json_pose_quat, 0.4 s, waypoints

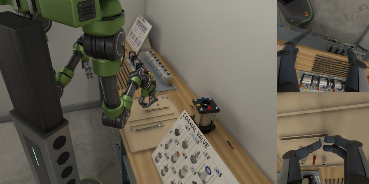R 504 -120 902, 0 0 -100, -80 60 0, 3, tips 0 -12 129, 12 11 131, -12 6 129. L 414 321 1040, 0 0 -100, 42 91 0, 126, tips 0 75 145, 12 -74 147, -12 -74 147. Base. Camera -461 -785 1780, 66 51 -55, 61 -79 1
{"right": {"position": [0.504, -0.120, 0.902], "rotation": [0.002, 0.450, -0.893, 0.000], "gripper": 0.003, "thumb": [0.000, -0.012, 0.129], "index": [0.012, 0.011, 0.131], "middle": [-0.012, 0.006, 0.129]}, "left": {"position": [0.414, 0.321, 1.040], "rotation": [0.001, 0.216, 0.976, 0.000], "gripper": 0.126, "thumb": [0.000, 0.075, 0.145], "index": [0.012, -0.074, 0.147], "middle": [-0.012, -0.074, 0.147]}, "base": [0.000, 0.000, 0.000]}

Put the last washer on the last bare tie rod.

{"right": {"position": [0.510, -0.150, 1.007], "rotation": [-0.100, 0.271, -0.957, 0.012], "gripper": 0.000, "thumb": [0.000, -0.009, 0.128], "index": [0.012, 0.007, 0.129], "middle": [-0.012, 0.007, 0.129]}}
